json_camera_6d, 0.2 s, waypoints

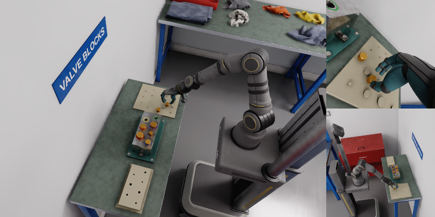R 26 -39 1269, -9 62 78, -92 -35 17, 25, tips 13 21 104, 20 58 105, 5 59 105. Base. Camera 1018, 9 -61 -78
{"arm": {"position": [0.026, -0.039, 1.269], "rotation": [-0.377, 0.706, -0.600, -0.922, -0.347, 0.172], "gripper": 0.025, "thumb": [0.013, 0.021, 0.104], "index": [0.020, 0.058, 0.105], "middle": [0.005, 0.059, 0.105]}, "base": [0.000, 0.000, 0.000]}

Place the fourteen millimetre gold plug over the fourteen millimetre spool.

{"arm": {"position": [0.026, -0.031, 1.279], "rotation": [-0.377, 0.706, -0.599, -0.922, -0.347, 0.172], "gripper": 0.024, "thumb": [0.013, 0.022, 0.104], "index": [0.020, 0.057, 0.105], "middle": [0.005, 0.058, 0.105]}, "base": [0.000, 0.000, 0.001]}
